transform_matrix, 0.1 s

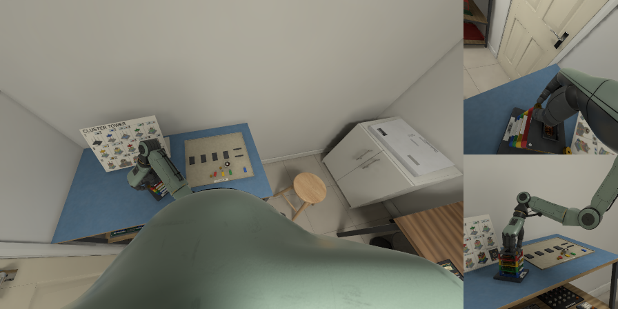R 474 362 158, 0 0 -100, -41 91 0, 5, tips 19 39 149, 21 73 150, 8 52 89, -13 49 80. Base. Camera 99 -13 941, 52 -11 -85, -20 -98 0
matrix: -0.912 -0.410 0.002 0.474 -0.410 0.912 0.000 0.362 -0.002 -0.001 -1.000 0.158; gripper: 0.005; thumb: 0.019 0.039 0.149; index: 0.021 0.073 0.150; middle: 0.008 0.052 0.089; ring: -0.013 0.049 0.080
base: 0.000 0.000 0.000

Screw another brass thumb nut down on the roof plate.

matrix: -0.997 -0.077 0.000 0.473 -0.077 0.997 -0.006 0.361 0.000 -0.006 -1.000 0.158; gripper: 0.000; thumb: 0.020 0.045 0.147; index: 0.022 0.065 0.148; middle: 0.008 0.052 0.088; ring: -0.013 0.049 0.077
